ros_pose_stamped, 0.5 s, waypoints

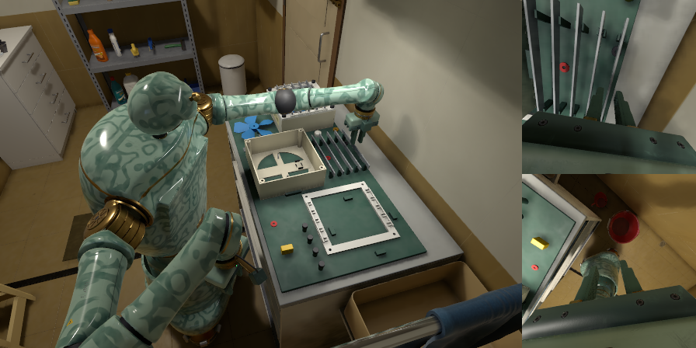R 387 -251 993, 0 -1 -100, -17 -98 1, 38. L 656 419 908, 0 0 -100, 87 49 0, 20. Base. Camera 549 -506 1659, -20 65 -73, 97 25 -4
right_pose: {position: {x: 0.3873, y: -0.2512, z: 0.9928}, orientation: {x: 0.996, y: -0.087, z: 0.003, w: 0.003}}
right_gripper: {position: 0.0378}
left_pose: {position: {x: 0.6558, y: 0.4191, z: 0.9082}, orientation: {x: -0.504, y: -0.864, z: -0.001, w: 0.001}}
left_gripper: {position: 0.0200}
base: {forward: 0.0000, left: 0.0000, turn_left: 0.000}

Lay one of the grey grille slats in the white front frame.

right_pose: {position: {x: 0.3875, y: -0.2511, z: 0.9936}, orientation: {x: 0.996, y: -0.087, z: 0.003, w: 0.003}}
left_pose: {position: {x: 0.6561, y: 0.4189, z: 0.8765}, orientation: {x: -0.504, y: -0.864, z: -0.001, w: 0.000}}
base: {forward: -0.0001, left: 0.0003, turn_left: 0.000}
